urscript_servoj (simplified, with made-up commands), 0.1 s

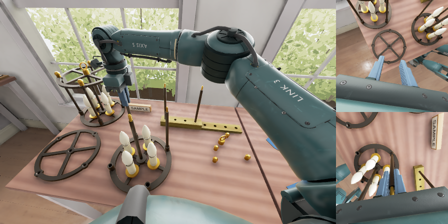R joints 106 -5 -99 55 -72 91 -12, 520 60 237, 0 -1 -100, 94 -33 1, 11. L joints 127 74 -102 81 -65 97 -43, 457 432 355, 23 -36 -91, -83 -56 1, 37. Torso joints 381. Base. Camera 112 -18 517, 74 -16 -66, -21 -98 0
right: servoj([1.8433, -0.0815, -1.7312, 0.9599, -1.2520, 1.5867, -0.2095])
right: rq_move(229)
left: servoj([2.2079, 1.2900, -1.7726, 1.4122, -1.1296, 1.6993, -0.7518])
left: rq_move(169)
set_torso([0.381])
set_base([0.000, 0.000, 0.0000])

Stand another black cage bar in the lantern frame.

right: servoj([1.8294, -0.0782, -1.7549, 0.9754, -1.2512, 1.5566, -0.2040])
right: rq_move(237)
left: servoj([2.2070, 1.2902, -1.7731, 1.4125, -1.1297, 1.6982, -0.7522])
set_base([0.000, 0.000, -0.0004])
